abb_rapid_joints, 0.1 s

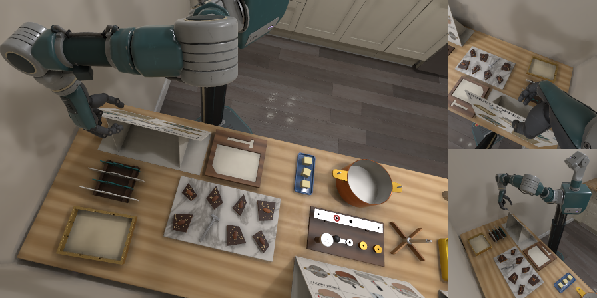R joints 132 28 70 109 -114 -94 -77, 112 -514 366, 0 59 -81, 53 -68 -50, 40, tips 15 19 124, 24 75 126, 6 74 125, -10 40 66, -21 39 60. Torso joints 815. Base. Camera 491 -525 935, -23 28 -93, 64 76 7
MoveAbsJ [131.8,28.3,69.6,108.7,-114.4,-93.7,-76.8], vmax, fine, tool0;
g_MoveTo 40.2;
Set_thumb [14.7,19.3,124.0];
Set_index [23.7,74.7,125.6];
Set_middle [5.9,74.4,124.8];
Set_ring [-10.0,40.3,66.1];
Set_little [-21.4,39.3,60.0];
Set_torso [814.6];
Set_base [0.0,0.0,0.0];

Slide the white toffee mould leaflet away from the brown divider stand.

MoveAbsJ [131.8,28.2,69.3,108.6,-114.5,-94.0,-76.7], vmax, fine, tool0;
g_MoveTo 40.5;
Set_thumb [14.6,19.1,124.0];
Set_index [24.2,73.9,124.8];
Set_middle [5.9,74.5,124.9];
Set_little [-21.1,39.3,60.2];
Set_torso [789.5];
